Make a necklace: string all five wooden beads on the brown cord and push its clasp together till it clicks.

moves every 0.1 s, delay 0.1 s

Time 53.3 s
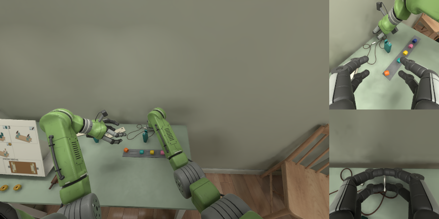C541 R484662395488584553599511504000t518495631i518505632m482510631r482492631e524625293 L440625350552574542562500421070t518543645i518457646m482457646r482543646e438618265

R523499484500487500500t500503498i500495497m500496498r500503498
R523498480500486500500t500502498
R523499478500485500500i500496497
R523499477500485500500
R523499478499485500500t500502498
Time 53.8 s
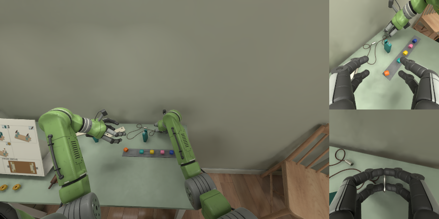C541 R495661386476584549595511528000t518494632i518506632m482510631r482492631e533633286 L440624350552574542562500421070t518543645i518457646m482457646r482543646e438618266

R522500479499486500500t500502498i500496497
R520500482500487501500
R514503486500491500500t500502498
R508505492499495500500
R504507496499498500500i500497498
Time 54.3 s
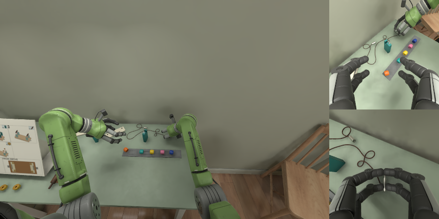C541 R505661377465584542586511550000t518493631i518506631m482509631r482492631e541637280 L440624350552574542562500421070t518543645i518457646m482457646r482543646e438618266

R501507499
R500504499t500501499
Rt500502499
Rt500505498i500493496m500494497r500507497
Rt500507496i500490494m500491495r500509495
